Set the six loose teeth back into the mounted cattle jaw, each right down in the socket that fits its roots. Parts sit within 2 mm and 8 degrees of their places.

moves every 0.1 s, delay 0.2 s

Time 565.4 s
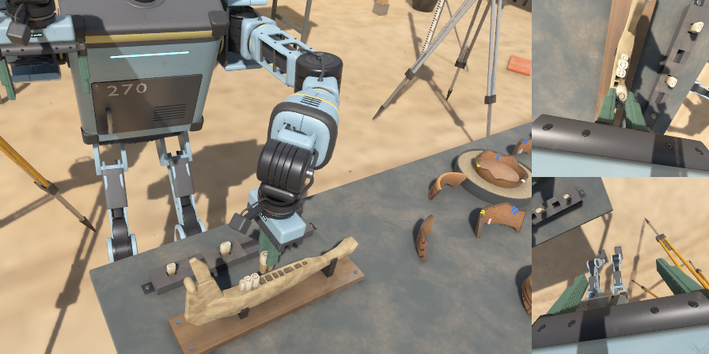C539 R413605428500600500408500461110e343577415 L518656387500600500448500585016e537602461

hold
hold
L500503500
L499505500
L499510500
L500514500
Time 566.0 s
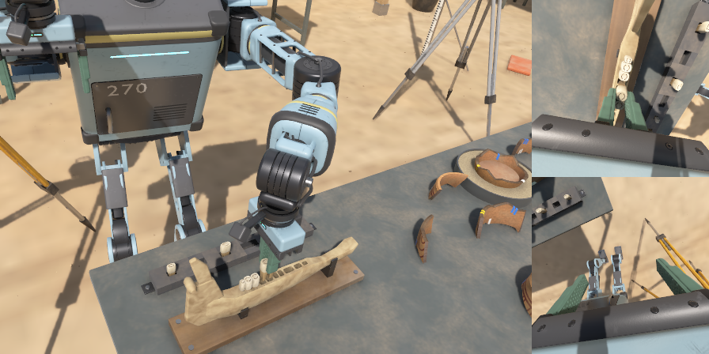C539 R413605429500600500408500461110e343577415 L518659386500600500448500585016e537603461

L500516500
L500515500
L500511500e499502499
L500507500
L500503500
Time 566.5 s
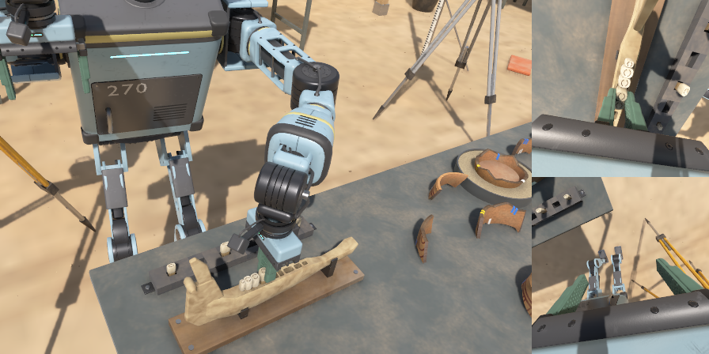C539 R413605429500600500408500461110e343577415 L518666386500600500448500585016e536607461

hold
hold
L500500500
hold
hold
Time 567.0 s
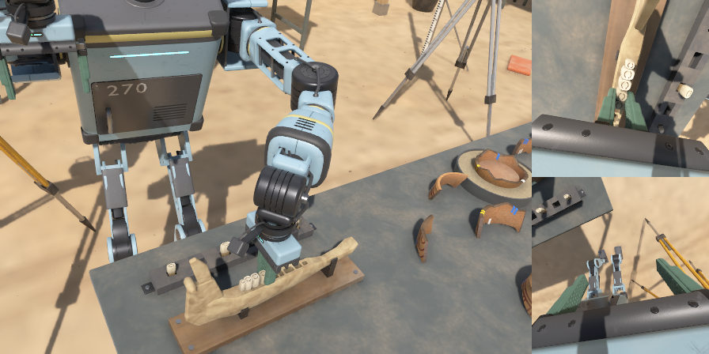C539 R413605429500600500408500461110e343577415 L518668386500600499448501585016e536607461

hold
L500500500500500500516
hold
hold
hold
hold
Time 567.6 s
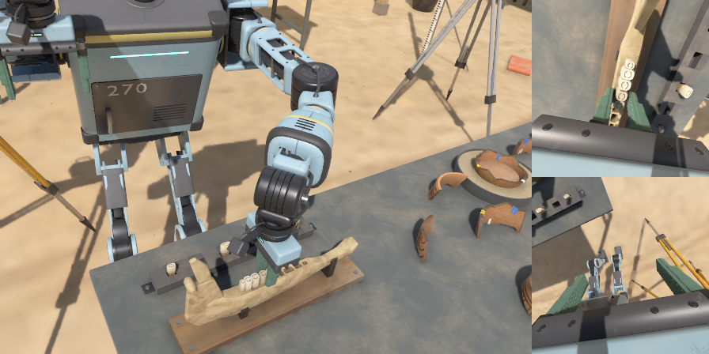C539 R413605429500600500408500461110e343577415 L518668386500600500448500585031e536607461

L500495500
L500489501
L500480509
L500474520
L504477533
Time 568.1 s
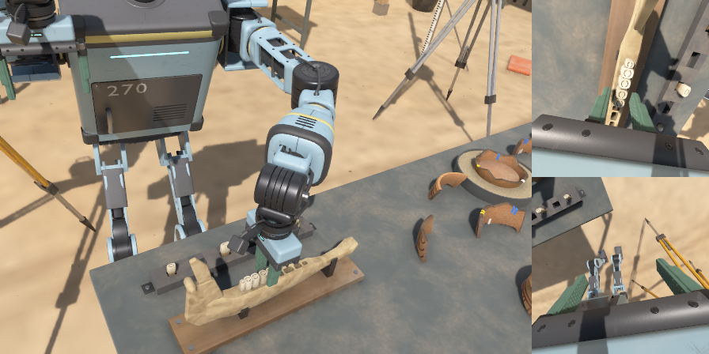C539 R413605429500600500408500461110e343577415 L518665386500600500448500585032e536606461

L510487543e540488530
L515497548501499501500e542493536
L518501549e538496536
L520505548
L522507547
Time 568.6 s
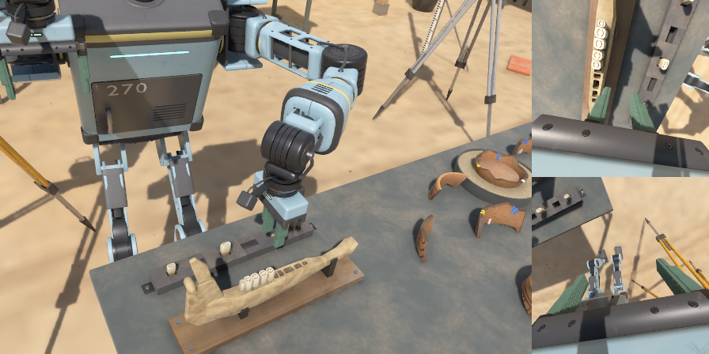C539 R413605429501600500408500461110e343577415 L521657404500600499447501585032e554600474

L523513546
L523516543
L521521538
L518526531
L511525520501500500500
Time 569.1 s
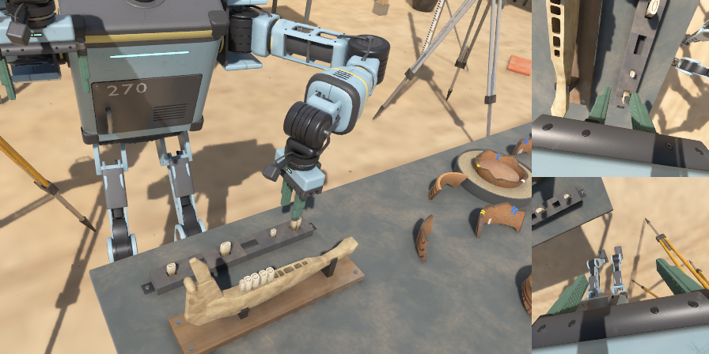C539 R413605429500600500408500461110e343577415 L532662429499600500447500585032e570602497

L505519509e503504507
L501510502
L500503500
hold
hold
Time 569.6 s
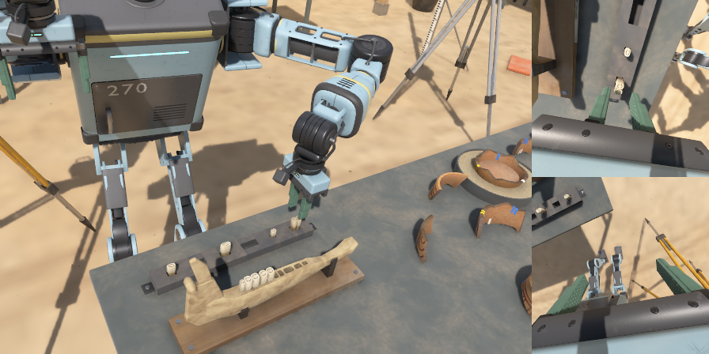C539 R413605429500600500408500461110e343577415 L537672439500600500447499585032e574606505

L501510500
L502519499500501500500
L501523500
L500519500
L500511500
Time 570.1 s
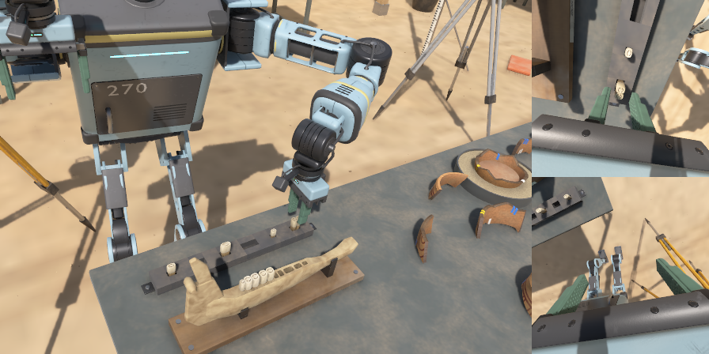C539 R413605429500600500408500461110e343577415 L538678438500600501448499585032e573608505

hold
L500500500
hold
L500500500500500500468
hold
hold
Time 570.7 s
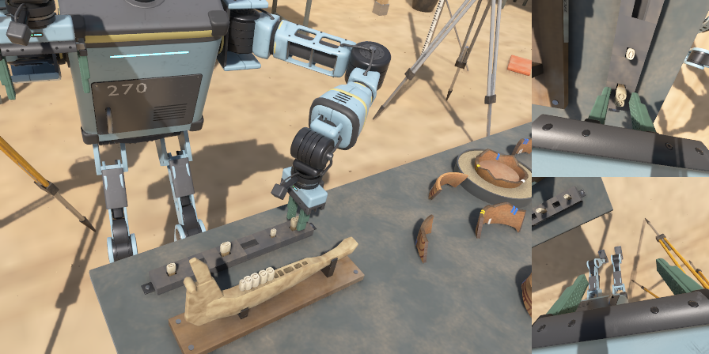C539 R413605429500600500408500461110e343577415 L538682438500600500448499585032e573610504

hold
L500499500
L500493500
L500484499
L498471496
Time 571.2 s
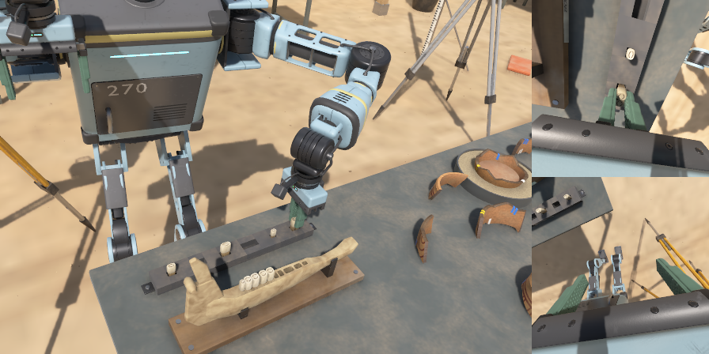C539 R413605429500600500408500461110e343577415 L538682438500600501448499585014e573610504

L495461491e497482493
L489458481e491480481
L485461471e486482472
L482468463
L481474458
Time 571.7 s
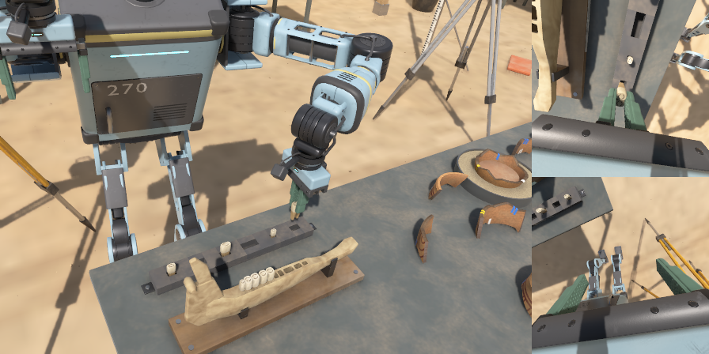C539 R413605429500600499408500461110e343577415 L534664432500600500448499585014e572603501

L481479454
L482484452
L485490450
L489498450499499499500e462498464
L495510454
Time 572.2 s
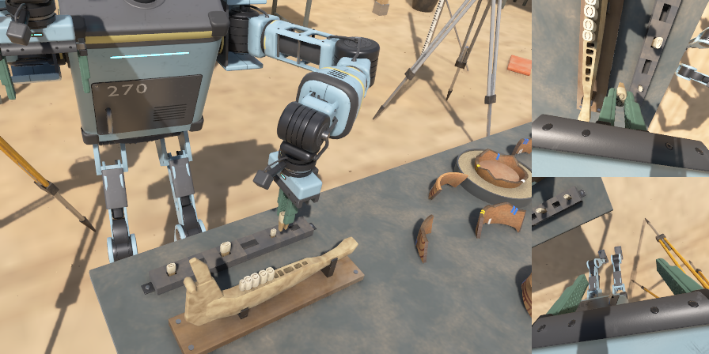C539 R413605429500600500408500461110e343577415 L525651409499600501448499585014e559598481

L501520463
L504524478499500500500
L503519491
L502511499
hold
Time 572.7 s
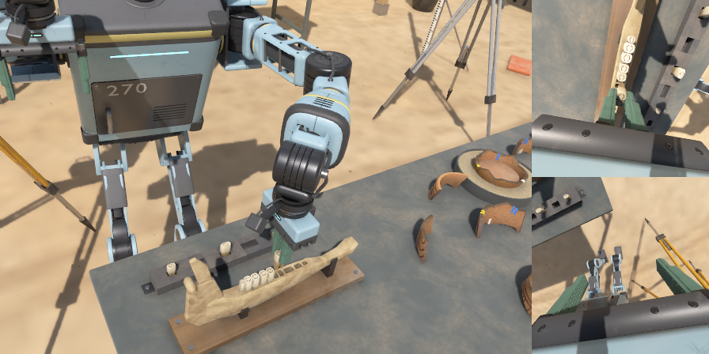C539 R413605428500600500408500461110e343577415 L524658390500600500447499585014e542602465

hold
hold
L501503500
L501506500
L500510500
L500513499
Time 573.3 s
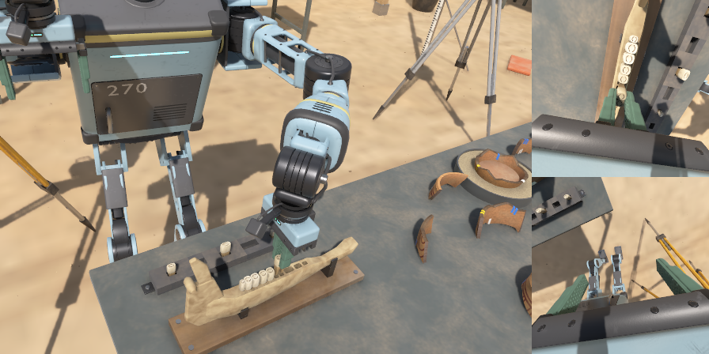C539 R413605429500600500408500461110e343577415 L525660390500600500447500585014e543603465

L500514499
L500514500
L499511501
L500507500
L500504500
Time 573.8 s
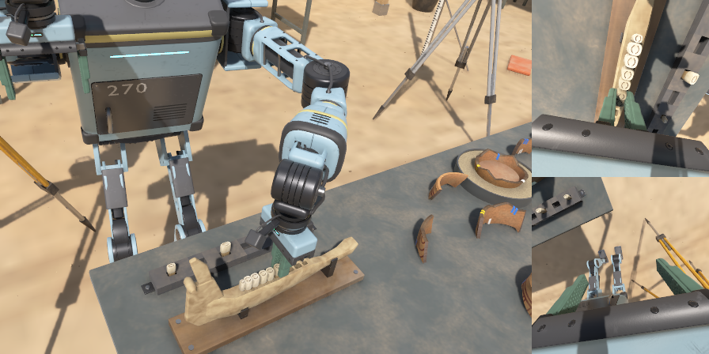C539 R413605429500600500408500461110e343577415 L525667390500600500447500585014e542607465

hold
hold
L500500499500500500500
hold
hold
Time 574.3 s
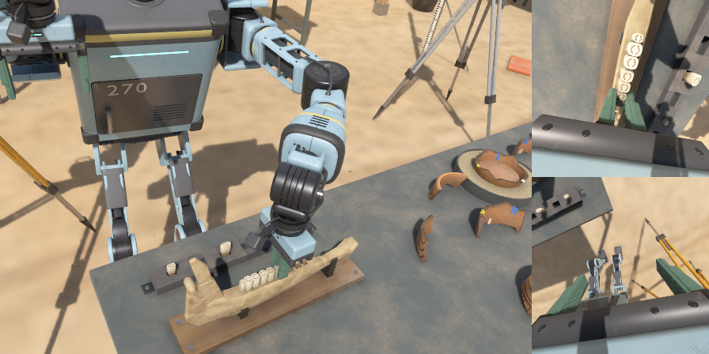C539 R413605429500600500408500461110e343577415 L525668390500600500447500585014e542608465

hold
L500501500500500500516
hold
hold
hold
L500499500
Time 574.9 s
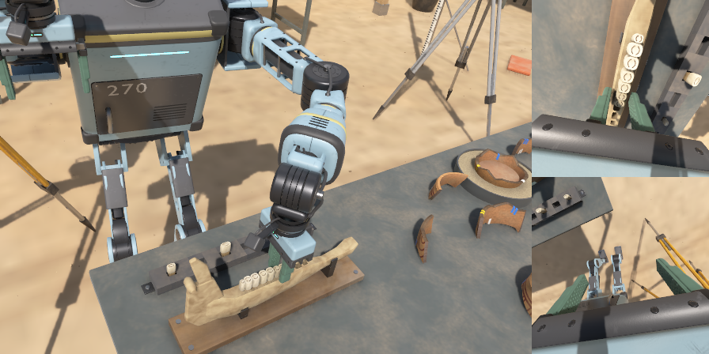C539 R413605429500600500408500461110e343577415 L525668390500600500447500585030e542608465

L501493500
L500486501
L493478509
L485473519
L475479529
L467491536e516491513
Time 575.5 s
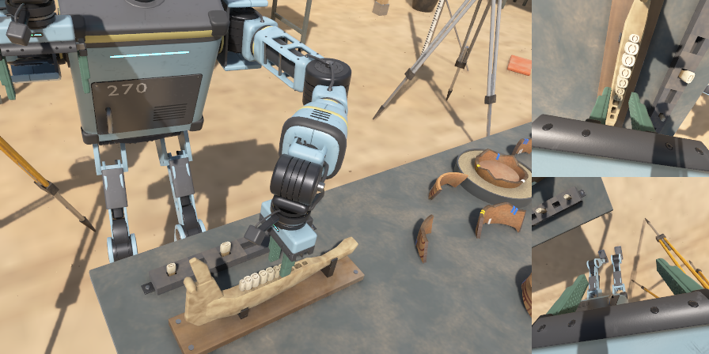C539 R413605428500600500408500461110e343577415 L524663391500600500447500585030e544605466

L462504537501501501500e511496509
L462513535
L466524530
L473532523
L483531514
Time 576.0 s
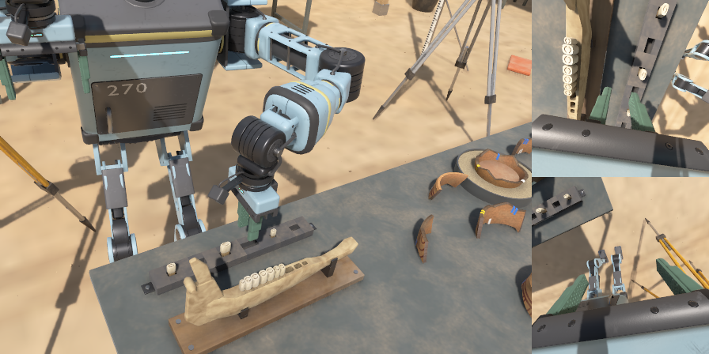C539 R413605429500600500408500461110e343577415 L506660408500600500448500585030e550602471

L492522506
L498512501
hold
L500501500
hold
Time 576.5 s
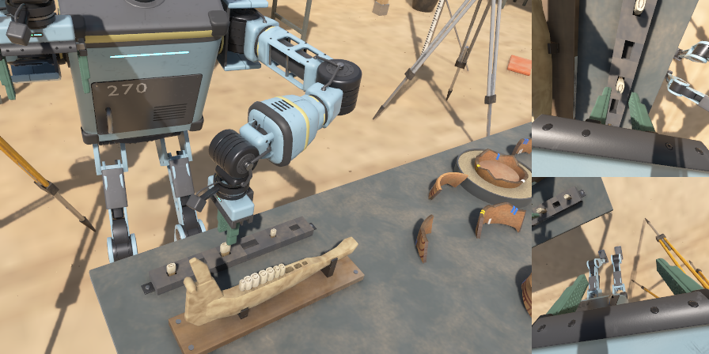C539 R413605429500600500408500461110e343577415 L498672414500600500448500585030e550609471

hold
L500508500
L500517500e498505499
L500522500
L499519500
L500514501
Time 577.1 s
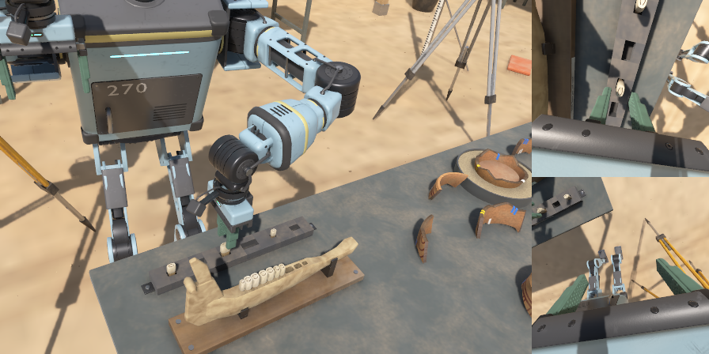C539 R413605429500600500408500461110e343577415 L498677414500600500448499585030e549610470

hold
hold
hold
L500500500500500500470
hold
hold
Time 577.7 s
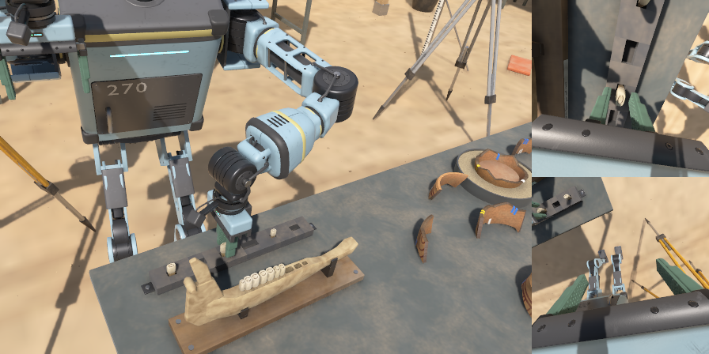C539 R413605429500600500408500461110e343577415 L498682414499600500448500585030e549613470

hold
hold
hold
L500497500
L500490500
L501480499
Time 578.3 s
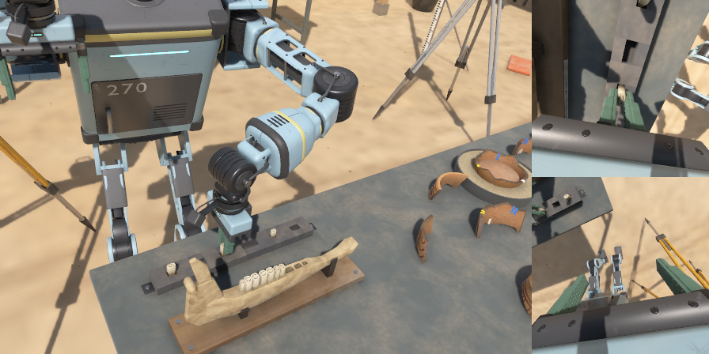C539 R413605429500600500408500461110e343577415 L498682414500600500448500585012e549613470

L504466498
L510456495
L519454491e506475505
L529459486e507477507
L536466480500500499500
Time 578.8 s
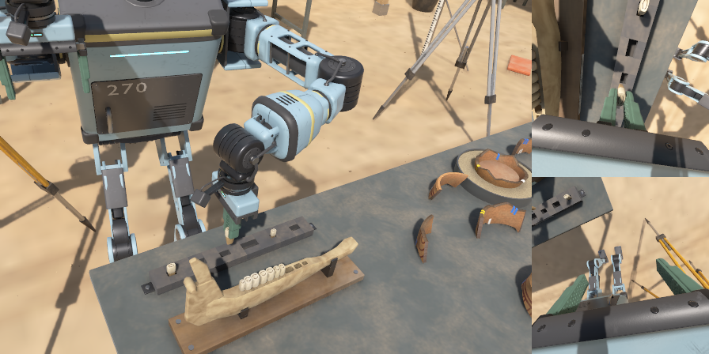C539 R413605429500600500408500461110e343577415 L501666413499600500448500585012e551607471

L540474476
L542484471
L540495469
L533511469
L524521475
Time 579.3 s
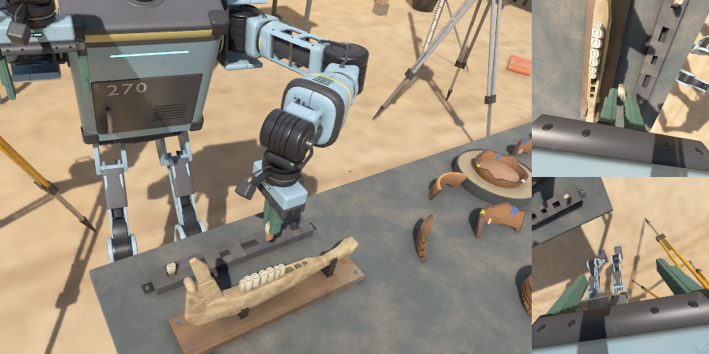C539 R413605429500600500408500461110e343577415 L519652403500600500448500585012e552599473

L512523486e492510493
L504517494e497506498
L500509499e499502499
hold
hold
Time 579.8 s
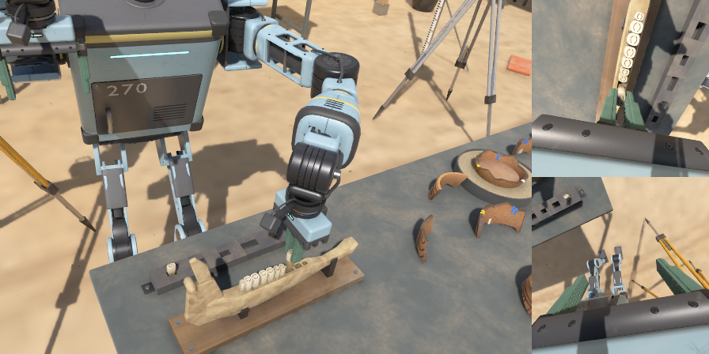C539 R413605429500600500408500461110e343577415 L530659393500600500448500585012e547603468

hold
L500503500
L500505500
L499510501
L499513500
L500515500
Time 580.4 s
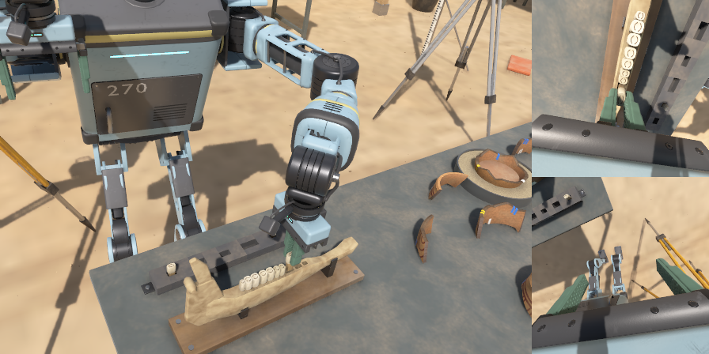C539 R413605429500600500408500461110e343577415 L530662393500600500448500585012e547604468

L500513500
L500510500
L500506500
L500504500
hold
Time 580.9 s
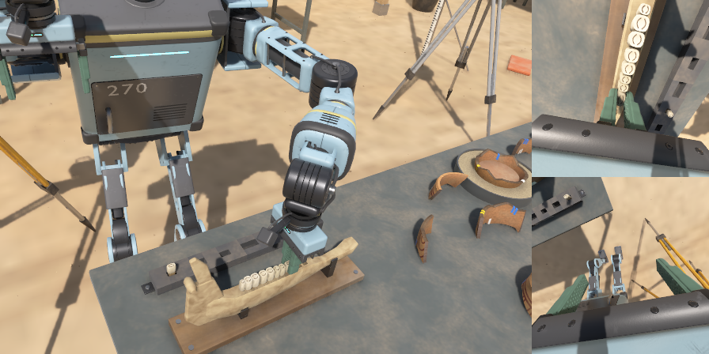C539 R413605429500600500408500461110e343577415 L530668393500600500448500585012e547608468

hold
L500500500
hold
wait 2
L500500500500500500516
hold
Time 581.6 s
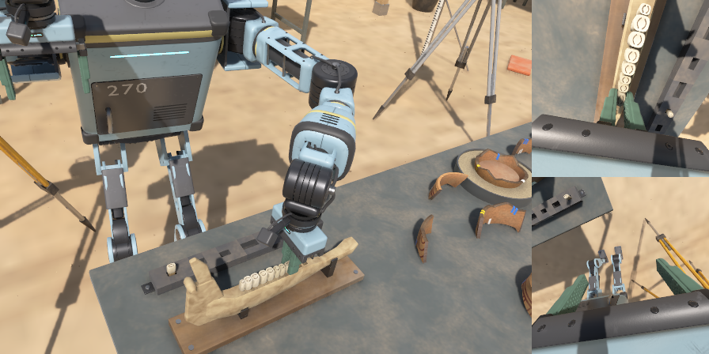C539 R413605429500600500408500461110e343577415 L530668393500600500448500585012e547608468

hold
hold
hold
L500495500
L500488501
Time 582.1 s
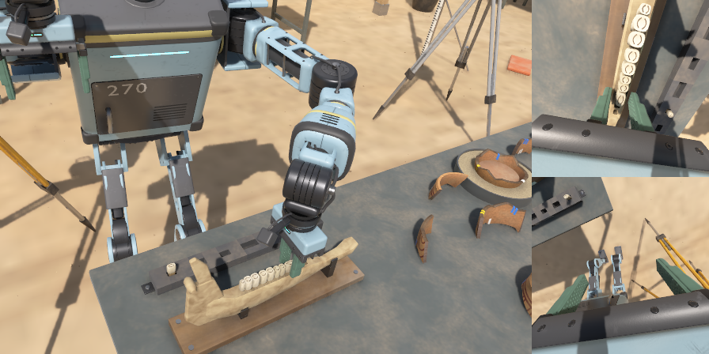C539 R413605429500600500408500461110e343577415 L530668393500600500448500585028e547608468

L492479505
L480474510500499500500
L465479513
L455489513e494491496
L449498510e488495492
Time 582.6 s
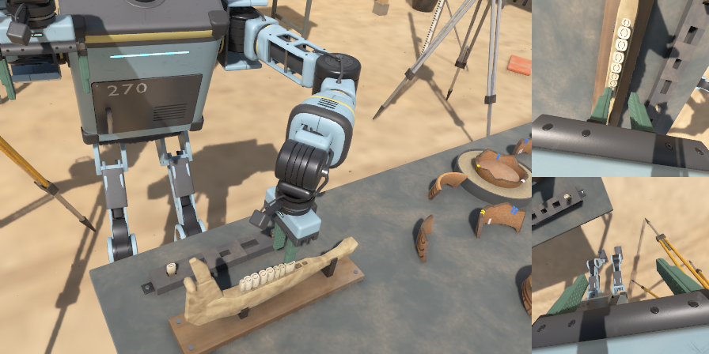C539 R413605429500600500408500461110e343577415 L526660395500600500448500585028e548604469

L447503507e481499486
L447507505e477504484
L448508503e474504484
L449512501e471506484
L450516500e468508484
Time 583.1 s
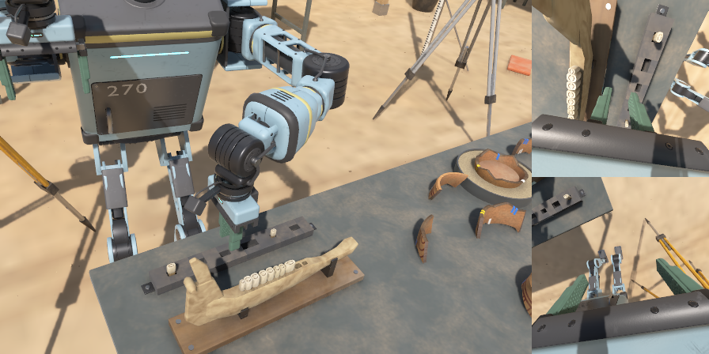C539 R413605429500600500408500461110e343577415 L497659399501600500447500585028e541602464

L455522500e470512486
L462526499e473515489
L475526499e480515493
L488518499
L497511500
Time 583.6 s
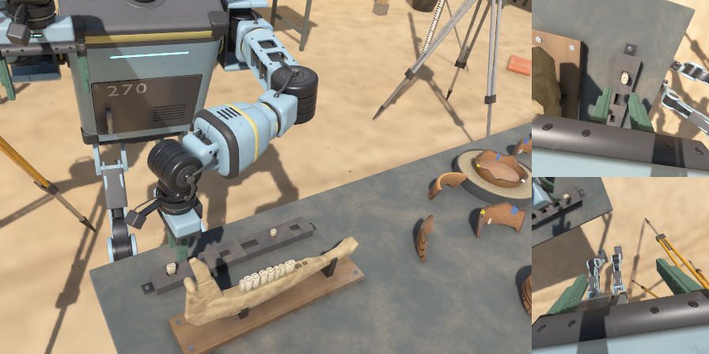C539 R413605429500600500408500461110e343577415 L473670398501600500447500585028e525608456

hold
hold
hold
L500509501
L500518501500501500500
L500522501
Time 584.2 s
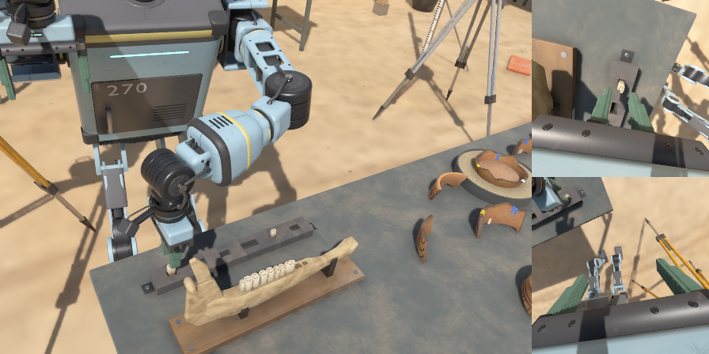C539 R413605429500600500408500461110e343577415 L472674398500600500447500585028e523611455

L500518500
L500511500
hold
hold
hold
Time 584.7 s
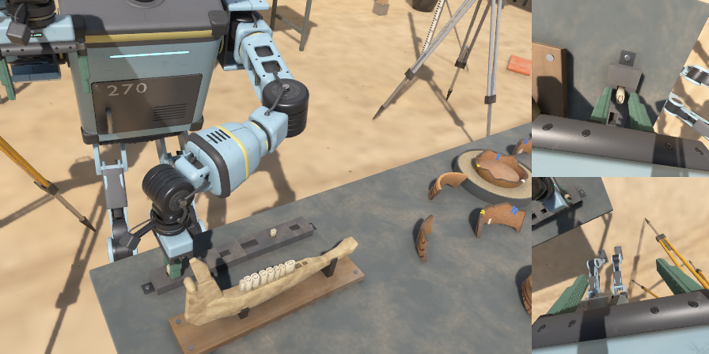C539 R413605429500600500408500461110e343577415 L472683398500600500448500585028e522616455

L500500500500500500472
hold
hold
hold
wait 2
L500496500
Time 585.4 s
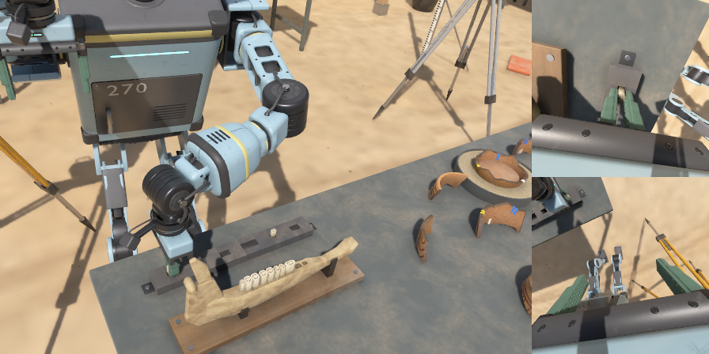C539 R413605429500600500408500461110e343577415 L472683398500600500448500585011e522616455

L500489500
L504478500
L509466501e511479502
L519460502e519475506
L532462503e526478510
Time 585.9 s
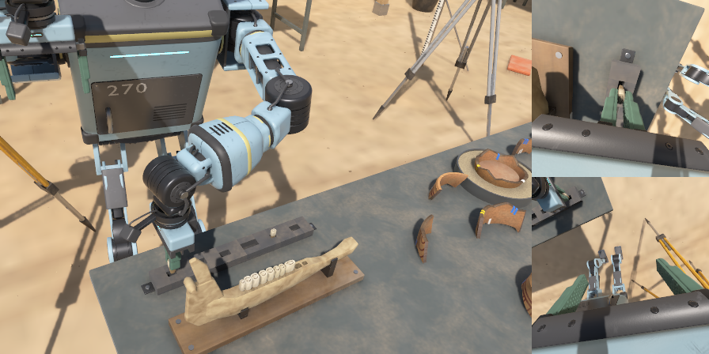C539 R413605429500600500408500461110e343577415 L473676398500600500448500585011e523613455

L542468504e532484514
L547474504e533487516
L549480503e531490517
L550481502e529489519
L551486501501499500500e526491519
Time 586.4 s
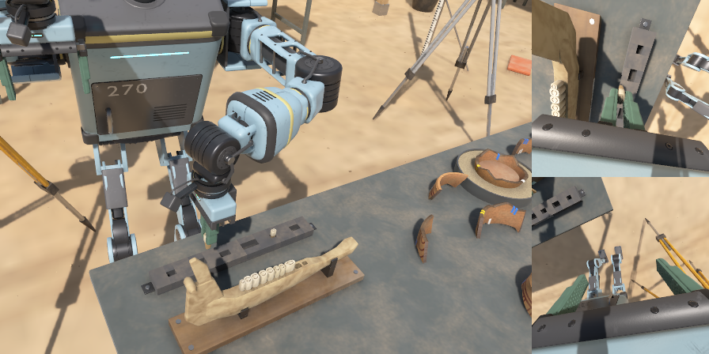C539 R413605429500600500408500461110e343577415 L492659401500600500448500585011e537603461

L552489498
L553494496
L553496493
L548505489
L540517486499500500500
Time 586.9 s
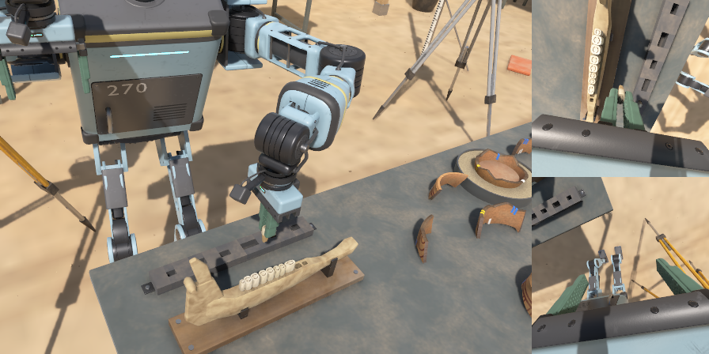C539 R413605429500600500408500461110e343577415 L520652401500600501447499585011e550599471

L527523487
L513520492
L502513497
L499506499
hold
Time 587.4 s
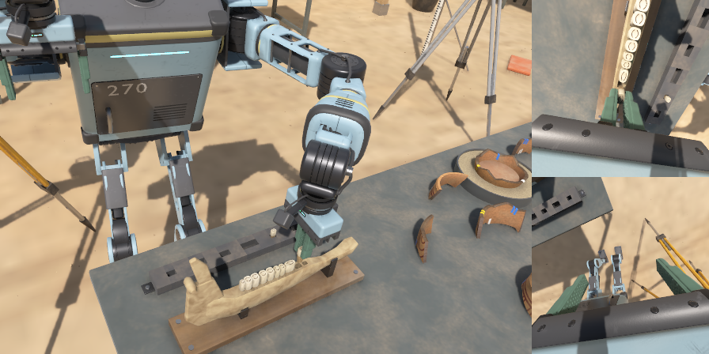C539 R413605429500600500408500461110e343577415 L535661396499600500447500585011e551605472

hold
L500502500
L499504500
L499508500e499500499
L500511500
L500512500
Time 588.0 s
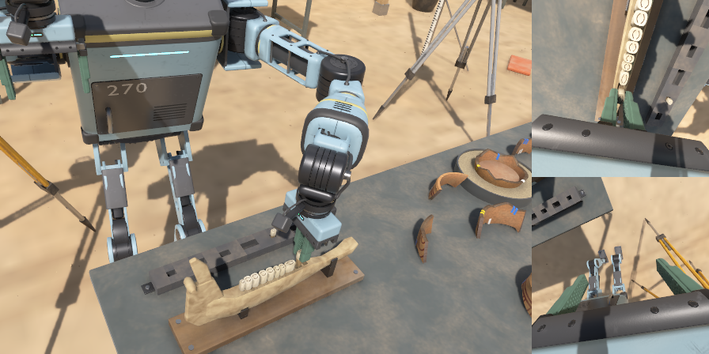C539 R413605429500600500408500461110e343577415 L535662396500600500447500585011e551606472

L500512500
L500508500
L500506500
hold
hold
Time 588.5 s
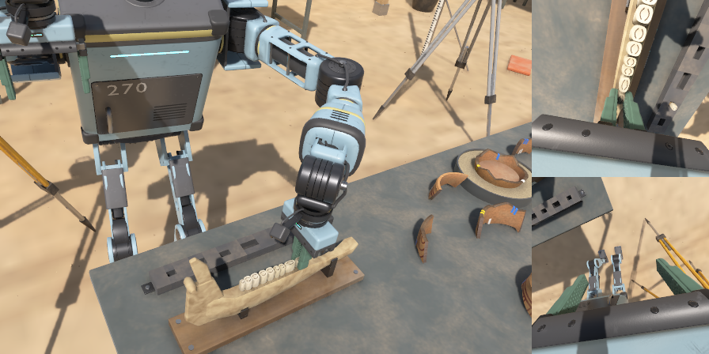C539 R413605429500600500408500461110e343577415 L535668396500600500447500585011e551608472

hold
L500502500501500500515
hold
hold
hold
L500495500
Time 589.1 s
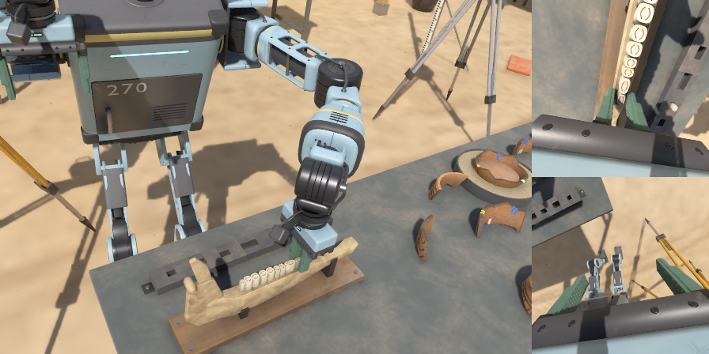C539 R413605429500600500408500461110e343577415 L535669396500600501447499585026e550608471

L500488500
L498480507
L493474519
L488477533e524486524
L486489545e528491530
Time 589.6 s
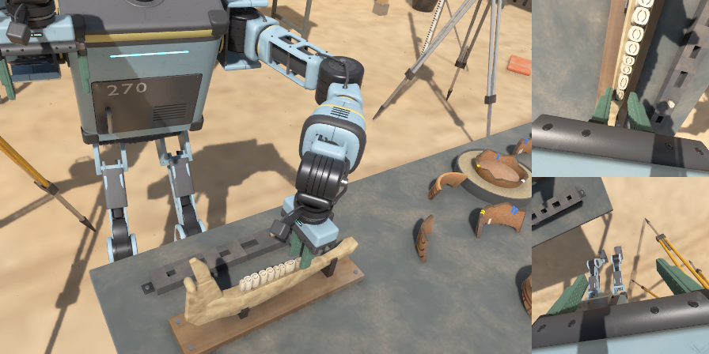C539 R413605428500600500408500461110e343577415 L535664397500600501447499585026e551606472

L487504551e527499531
L488514551e525503532
L491525546
L493533537
L495534525
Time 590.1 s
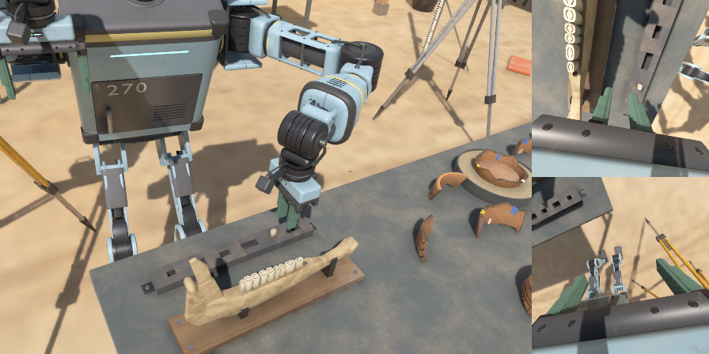C539 R413605429501600500408500461110e343577415 L527661420500600500447500585026e564603487

L498526512
L499516504
hold
hold
L500500500
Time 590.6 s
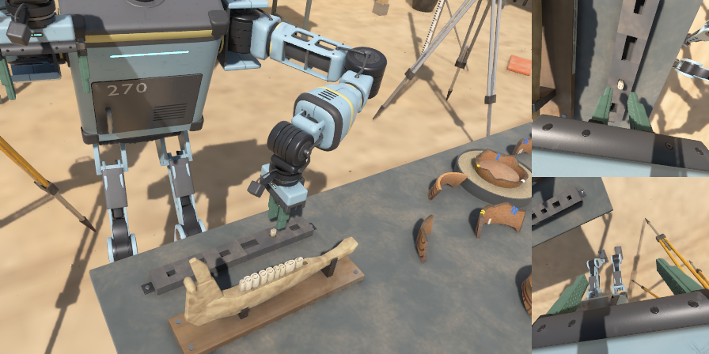C539 R413605429500600500408500461110e343577415 L525675431500600500447500585026e568610494

hold
L500505500
L501513500
L501519500
L500519500
L500514500
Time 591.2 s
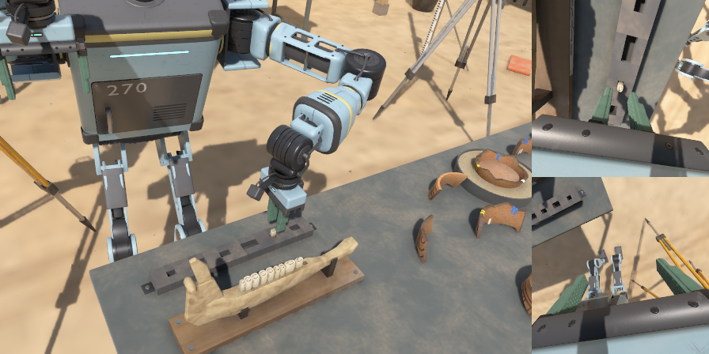C539 R413605429500600500408500461110e343577415 L525678431500600501447499585026e568611493

hold
L500501500
hold
hold
L500500500500501500474
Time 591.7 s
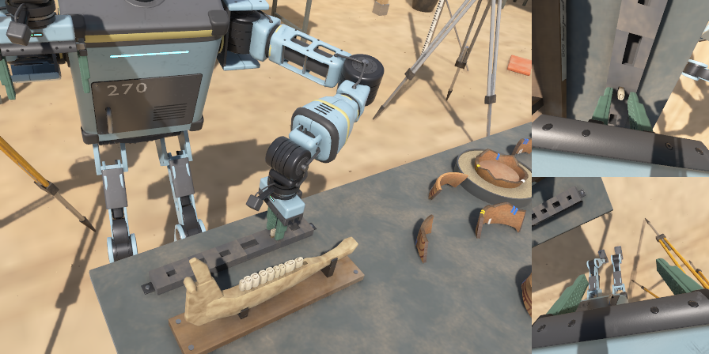C539 R413605429500600500408500461110e343577415 L525684431500600501447499585026e568614493

hold
hold
hold
L500497500
L500490500e501492500
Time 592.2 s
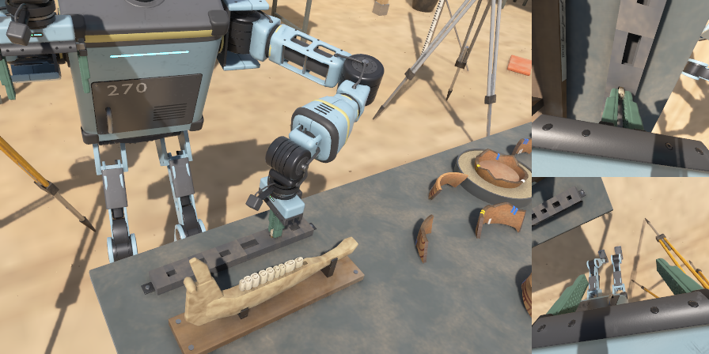C539 R413605429500600500408500461110e343577415 L525684431500600501448499585009e568614493

L501478499e502486501
L501465497e501483500
L503457490e499481498
L506455482e495480492
L509458472500499500500e492482488
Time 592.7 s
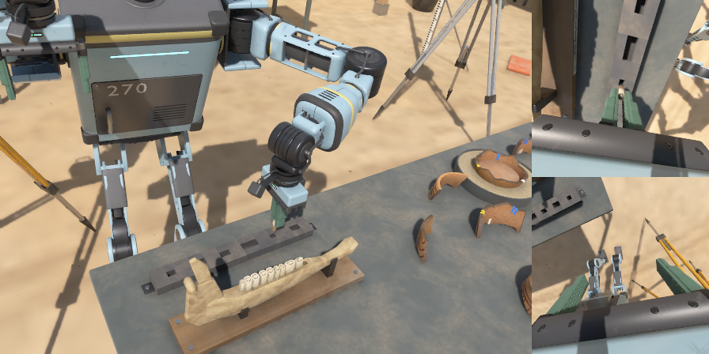C539 R413605429500600500408500461110e343577415 L525673430500600500448500586009e568609493

L512465465e488486483
L515474459e483490477
L518485454e479494474
L518499456e478499475
L517513462
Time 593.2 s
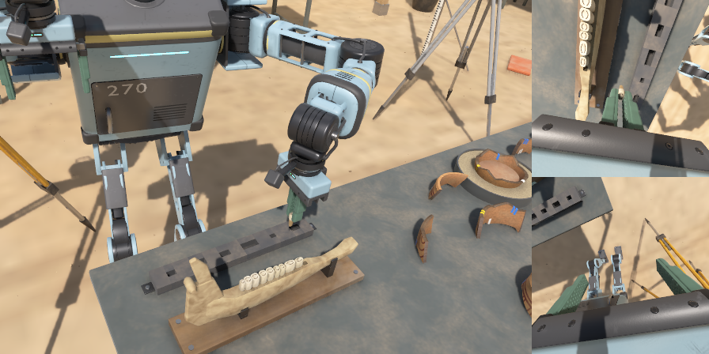C539 R413605429500600500408500461110e343577415 L532654413499600501448499585009e563601485

L513522473
L507522487
L503515496
L500507500499501500500
hold
